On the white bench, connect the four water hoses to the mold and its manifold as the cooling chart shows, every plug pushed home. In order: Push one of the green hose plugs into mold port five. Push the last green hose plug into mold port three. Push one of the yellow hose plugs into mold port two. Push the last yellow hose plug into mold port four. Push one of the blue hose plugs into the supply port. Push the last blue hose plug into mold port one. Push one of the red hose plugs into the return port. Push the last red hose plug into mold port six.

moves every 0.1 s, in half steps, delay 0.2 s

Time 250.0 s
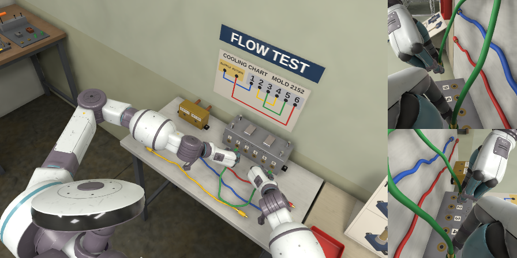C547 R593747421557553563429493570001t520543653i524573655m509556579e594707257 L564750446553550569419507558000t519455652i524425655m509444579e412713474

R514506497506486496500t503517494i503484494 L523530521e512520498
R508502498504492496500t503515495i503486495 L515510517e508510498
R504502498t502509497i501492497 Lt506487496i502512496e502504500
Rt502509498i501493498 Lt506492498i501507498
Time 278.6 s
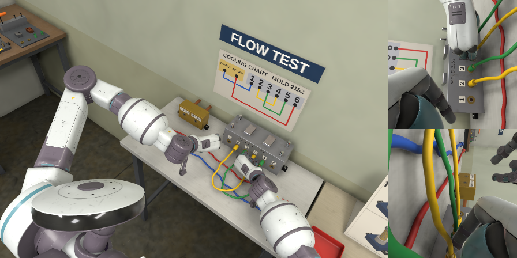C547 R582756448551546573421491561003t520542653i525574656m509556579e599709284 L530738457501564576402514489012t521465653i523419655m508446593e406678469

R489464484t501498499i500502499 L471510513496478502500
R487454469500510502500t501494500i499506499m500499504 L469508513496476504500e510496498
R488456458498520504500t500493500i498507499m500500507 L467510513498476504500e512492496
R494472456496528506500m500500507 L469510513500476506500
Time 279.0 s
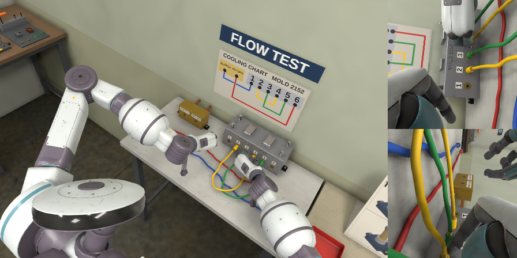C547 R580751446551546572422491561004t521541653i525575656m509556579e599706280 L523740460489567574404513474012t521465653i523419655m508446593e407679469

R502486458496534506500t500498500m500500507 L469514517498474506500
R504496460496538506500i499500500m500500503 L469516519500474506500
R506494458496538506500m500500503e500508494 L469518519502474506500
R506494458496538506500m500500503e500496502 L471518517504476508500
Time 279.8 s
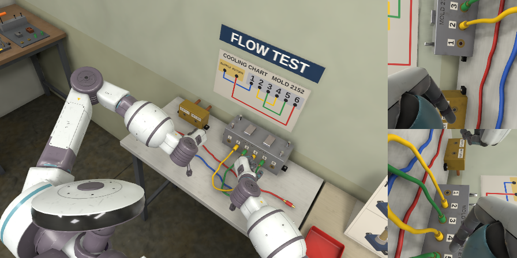C547 R582745426574554540459489590013t521535653i523581655m509555591e599710275 L508746466459563566418506443012t521465653i523419655m508446593e412680469

R506496460496538504500 L483524515512484512500e536488491
R508502460494540504500 L484522513510486512500e535480487
R508502460494540502500 L488514508508488508500e529478487
R508502460496538500500 L490512506506492506500
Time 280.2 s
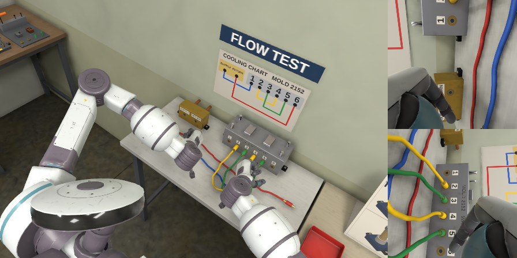C547 R584744415579559515489490599012t521535653i523581655m509554593e599709280 L502752470444553563428506431012t521465653i523419655m508446593e420679467

R508506460496538500500 L494508506504496504500
R510510460494540498500e502496542 L498504504502498502500
R512510459494540498500e500490542
R512512461494540496500
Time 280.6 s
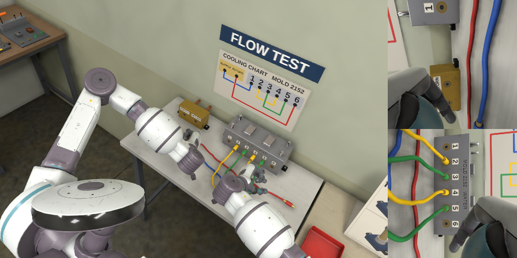C547 R586745405580560494514492599012t521535653i523581655m509554593e599708285 L500754472439549562431506428012t521465653i523419655m508446593e423678466

R512516461494538494500
R512522461494538492500
R513522463492536492500e496478544
R509522474492528492500e492428544 Le500502500
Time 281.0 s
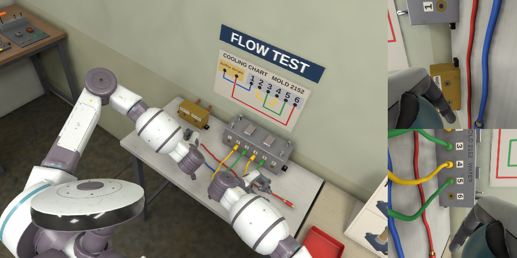C547 R588747395576558469541494591012t521535653i523581655m509554593e599708292 L500754472439548562431506428012t521465653i523419655m508446593e424678466

R507514482496522492500e486400543 L498500500e500504500
R505512482496520494500e482402541
R507510482496518496500e481422535
R507510486498516498500e483436529
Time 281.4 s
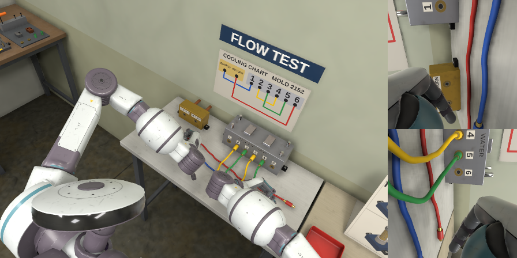C547 R591751387570551450561494579012t521535653i523581655m509554593e597692302 L500754472438548562431506428012t521465653i523419655m508446593e423678466

R506508490498510500500e487460521
R502502496498504500500e494482508
hold
hold
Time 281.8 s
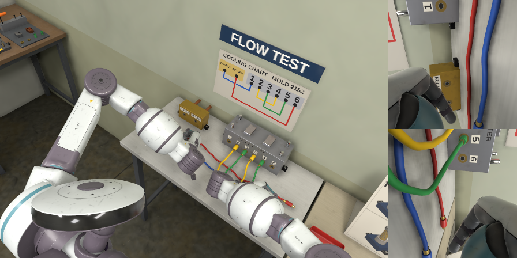C547 R592753384566548443568494573012t521535653i523581655m509554593e594683306 L500754472439548562431506428012t521465653i523419655m508446593e423678466

R500502500 L500502500
R502518498 L498518502
R504534496 L494534504
R506540498 L496542504e508520504
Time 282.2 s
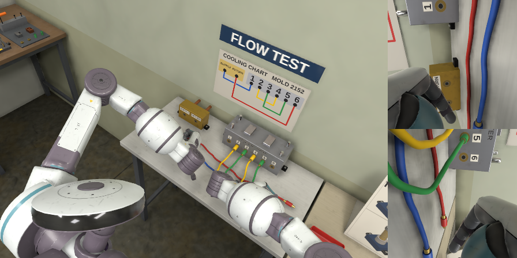C547 R592754384566548442568494573012t521535653i523581655m509554593e595683306 L500755472439548562431506428012t521465653i523419655m508446593e424679466

R504536500 L498538504e510516502
R500530498 L500530502
R500524498 L500522500
R500512500 L500512498
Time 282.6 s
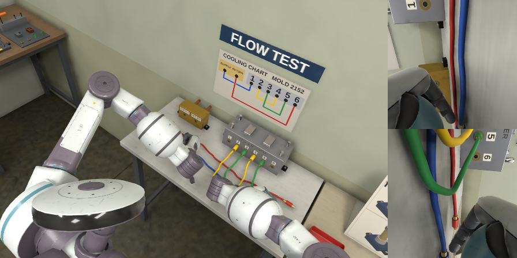C547 R593762383566548442568494573012t521535653i523581655m509554593e595688308 L499763473438548562431506428012t521465653i523419655m508446593e425684467

hold
Rt502500501
Lt502500501
Ri500497500 Lt502499501i500502500
R500504500t502504500i501494500e498496504 L500504500t502496500i501505500
R500506502t502506500i501494500 L500506500t502494500
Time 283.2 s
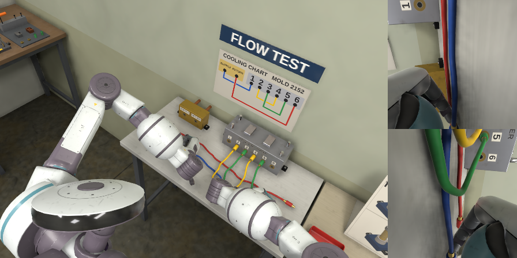C547 R593764383566548442568494573012t520536653i523581655m509554593e596689308 L499765472439548562431506428011t520464653i523419655m508446593e426684467

Ri501493500 Lt502494500i501506500
R502506500t502506500i501492500 L500506502t502495500i501507500
Rt502506500i501491499 Lt502495500
Ri502489499 Lt501494500i501509499
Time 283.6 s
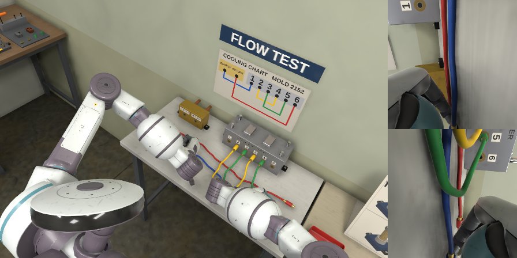C547 R592764383566548442568494573006t520540653i523578656m509554593e595688309 L499765472439548563431506428005t520460653i523421656m508446593e426685467

Rt502504499i502490498 L498506502t502499500i501506499
Rt502511496i503483494m500500497 Lt502493497i502512496m500500498
Rt503519493i504477491m500499496 Lt503486495i503519494m500501496
Rt503521492i504475490 Lt503479493i504524491
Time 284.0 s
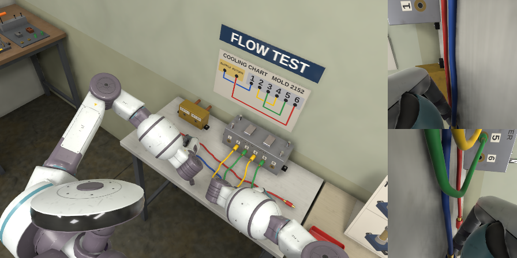C547 R592763384566548443568493573002t520542654i523575657m509554593e595688309 L499765472439548563431507428002t520458654i523424656m508446593e426684467

Rt503520493m500500496 Lm500500496
R500504498m500500496 L498504502t503481494m500500496
R500496498m500500496 L498498502m500500496
R500480498498496502500m500500496 L498484500498502500500m500500496
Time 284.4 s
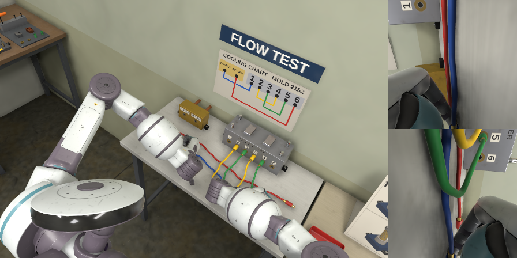C547 R593763384566548443568493573000t521544653i524574656m509554588e595688309 L499765472439548563431507428000t520456653i524425656m508446589e426684467

R500454498500488500500t502516495i504480493m500500496 L498464498500506500500i504522492m500500496
R496436500500482502500t501510497i502486496m500500496e496462452 L496448496500512500500t501487496i503516495m500500496e468458497
R488442502500474506500t501509497i502487496m500500496e498470442 L492442494496520498500t501492498i502511497m500500496
R484456509500466508500t501511497i502486496m500501497e503500432 L488446494492526496500t501490497i502513496
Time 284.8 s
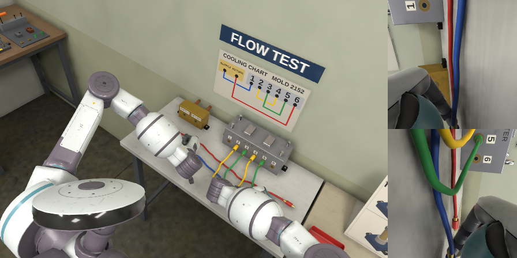C547 R593757384569548446564494577000t521543653i524573656m509554583e595683303 L499760473441548565429506430000t521457653i524426655m509446584e422680467

R485470515500464510500t501514496i503484495e507524430 L486462495490530496500t501488496i502515495m500499498
R487480517502466510500t501516495i503482494m500502499e509534430 L484476495490530496500t501485495i502517494m500498498
R487482515502466510500t502518494i503481493e507536428 L484484493490530496500t501483494i503519493
R487482515500464512500t502520493i503479492e503528428 L484484493490532496500t501481493i503520493e398522510
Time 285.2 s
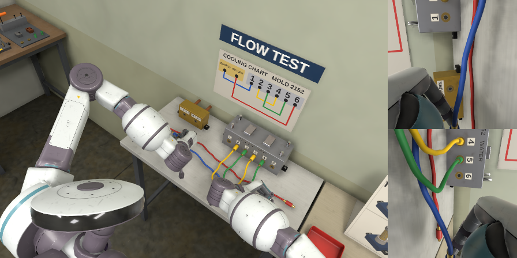C547 R590748387577553464544498590001t521542653i524573656m509555579e596686288 L497750471456553572416504446001t521457653i524426655m509446580e405673467

R485482517500464512500t502522493i504477492e499530432 L482482495488532496500t502479493i504521493e390544512
R481484521502464510500i504478492e500532438 L480482499488530494500e388554508
R479488527502462508500t502521493 L482486503490530494500e390552502
R477488533502462508500 L484488507494532496500
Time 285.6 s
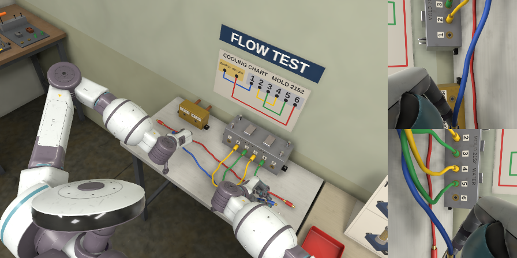C547 R586745391579559485519500598001t521542653i524572656m509556579e596692275 L495746470474560576406503466001t521457653i524427655m509444579e383680469

R474492541502464506500 L486492511494532496500
R470494547502462504500 L488494512496534496500
R466498555502462502500 L491498520498534496500
R460502562504462500500e501496518 L491500526500532496500
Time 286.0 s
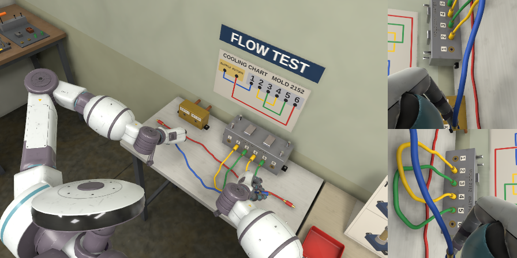C547 R582743399578563504495499600001t521542653i525572656m509556579e596693270 L493744471491564577401504486001t521457653i525427656m509444579e367685468

R457506572504462498500 L493504534502532496500
R453508578504462496500 L496506538504534494500
R451512582504464494500 L498510542506534494500e437528476
R449514586504466492500 L500512548508532496500e451520480
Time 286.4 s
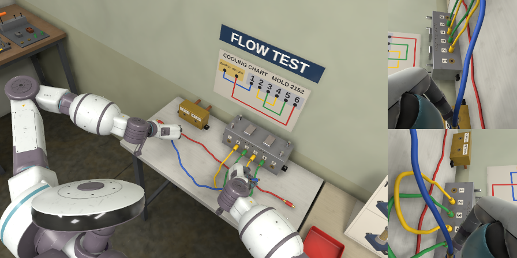C547 R572743415573562529464498593001t521542653i525572656m509556579e597693277 L492744477514563576401506513001t521457653i525427656m509444579e346693462

R447516588504466492500 L500514550510532496500
R449518588504466492500e501504574 L502518552510532496500
R449516588506466492500e499500572 L502518554510532496500e474520489
R449516586506468492500e495502574 L502518554510530494500e486516495
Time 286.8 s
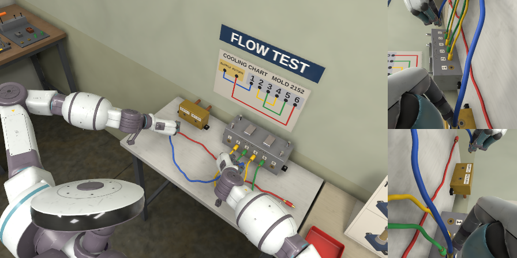C547 R560745435567556548442499582001t521542653i525572656m509556579e598692293 L493746486534557574407508537001t521457653i525427656m509444579e338697459

R453518584506468492500e495506574 L504524552510530494500e496492496
R461526578504472492500e493512568 L506528550510524496500e514470503
R480540559504482496500e498524552 L512534540506514498500t502482494i501519493e520482509
R500548540502490498500e501530534 L515538527t502485496i501515495e523500513
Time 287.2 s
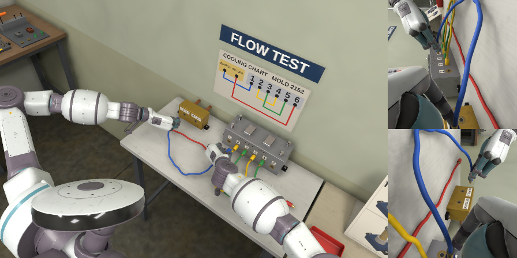C547 R550747452559551563427501568001t521542653i525572656m509556579e597692305 L494750496551551569417508555001t521457653i525427656m509444579e336698458

R511536528 L515528521t502491498i501510497m500500499e523506513
R515518521t502517494i502481493 L513512518e518496509
R506504512t502515495i502483494 L506502510t501490497e512496506
Rt501510497i501489496m500500499 Li501510497e504500502
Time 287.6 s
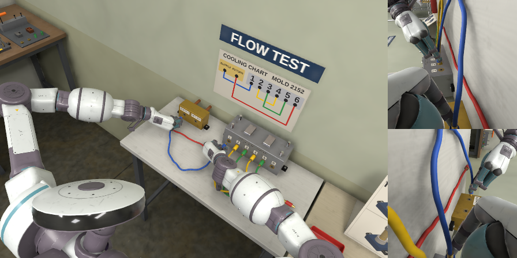C547 R549756463554548568421502561001t521542653i525572656m509556579e596697315 L498757504556549567421507560002t522458654i524427656m509444578e342695461

hold
Rt501511497i502489497
R502500502 L502502500500502498500
R506502506 L502502502500504498500
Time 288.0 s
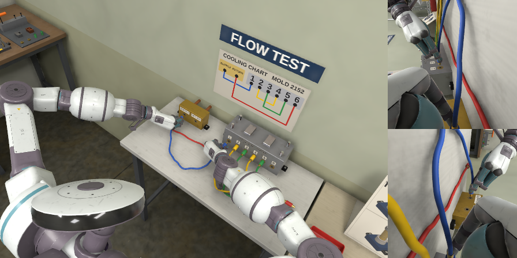C547 R550756464554548569421502561002t521542653i524573656m509556578e596697315 L498757504555549567421507560002t522458653i524427655m509444578e343695461

R510502510 L498500510500504500500e526432497
R512500510 L501496514t500488496i502511496m500500501
R510500510 L504498512t500486496i502513496
R506500512 L508500512t500489497i502510497
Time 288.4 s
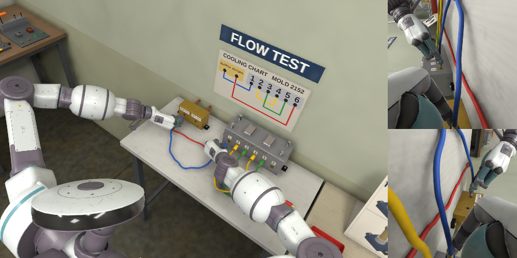C547 R551756465554548569421502561002t521542653i524573656m509556578e596697316 L498757506558548566422507562002t522458653i524427655m509444578e347685461

R506500512 L506502512
hold
Rt501512497i502487496m500500501 Lt500487496i501513496
Rt501513496i502486495 L504500506t501485495i502515495
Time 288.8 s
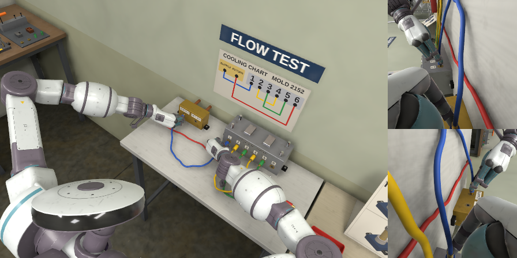C547 R552756467554549569421502561002t521542653i524573656m509556578e595697317 L499757507557549566422507562002t521458653i524426655m509444579e349683461

Rt501512497i502487496 Lt501483495i503517495
Rt501515496i502485495 Lt501481494i503519494
Rt502518495i503482494 L502500502t501479493i503521492
Rt502520494i503480493 L498500498
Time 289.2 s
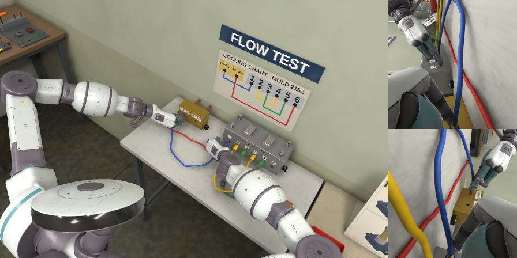C547 R553756467554548569421502561002t521542653i524572656m509556579e595697317 L499757507557549566422507562001t522457653i525427656m509444579e349683461

Rt502522493i503478492 L494502492
L490502488t501483494i503516494e478526497
Rt502521493 L490500488t501489497i502510497m500500499e482522497
Lt500490497i501509497e488506496
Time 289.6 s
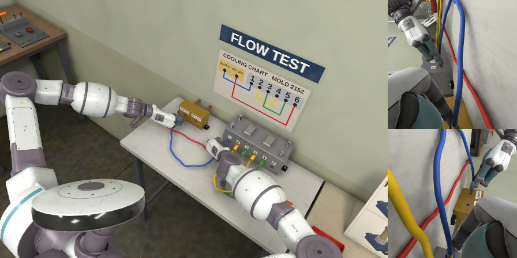C547 R553756467554549569421502561001t521543653i524572656m509556579e596697317 L499757506557549566422507562001t521457653i524427655m509444579e346686461

L500500496i501510497
hold
hold
L502504504
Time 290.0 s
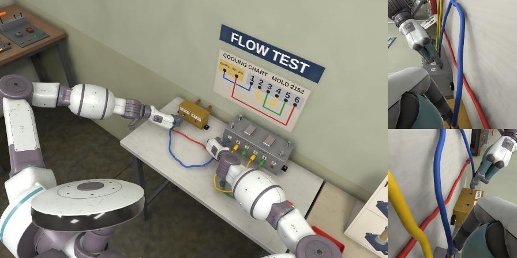C547 R553756467554549569421502561001t521543653i524572656m509556579e595697317 L497757505557549566422507562002t521458653i524426655m509444578e345687460

L504506508
L506504510
L508502510
L508500512
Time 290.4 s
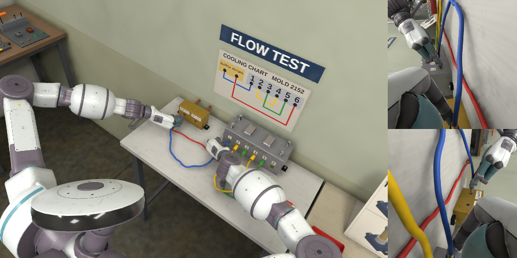C547 R553756467554549569421502561001t521543653i524572656m509556579e595697317 L498757505557549566422507562002t521458653i524426655m509444578e345688461

L508500512
L506500508
Lt500489497i502511497m500500501
Lt500487496i502513496
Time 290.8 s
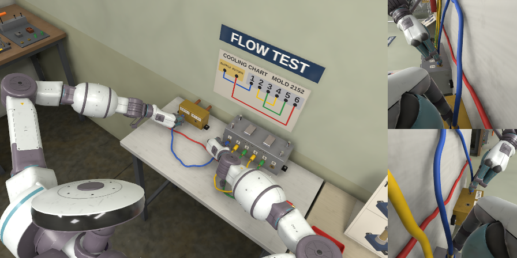C547 R553756467554548569421502561001t521543653i524572656m509556579e595697317 L499757508557549566422507562002t521457653i524426655m509444578e348686462

Lt501485495i503515495
R502502504t502525491i505474490 Lt501480494i503521493
R506502506t504537484i507462482 L504500506t503469488i506531487m500500501
R508502510t504539482i507460480 L508502510t504462483i507538481
R511504516t504539482 L513502516
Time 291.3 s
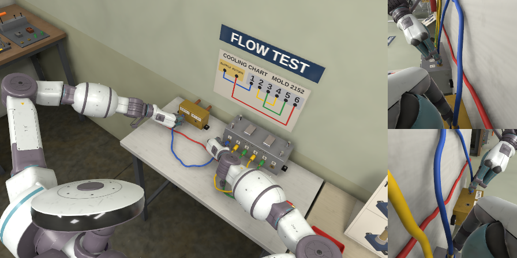C547 R553756467554548569421502561001t521543653i528572656m509556579e595697317 L500757508557549566422507562001t521457653i524427655m509444579e349686462

R513504520t506539482 L515504519t504462482i507538481m500500499
R515504519 L515504519t504462483i507538481
R519504523 L517506521
R519506523t506538483i508459479 L517508523
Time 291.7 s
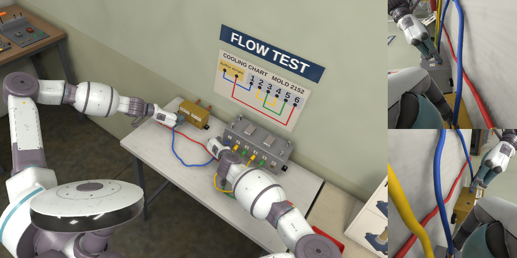C547 R554756468554549569421502561000t520543653i525572656m509556579e595697318 L501757509557549566422507562000t522456653i525427655m509444579e351685463

R519508523 L517508521
hold
R517506519
R513506514 L511508514e502512504
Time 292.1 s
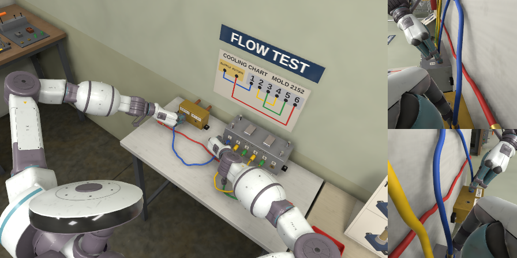C547 R554756469554549569421502561001t521543653i524571656m509556579e595696319 L501757510557549566422507562000t522456653i525428655m509444578e352684463

R508504508 L504506508
R504504502 L500506502
R500502498 L498504498
R500502498 L500504498t505463483i507539480
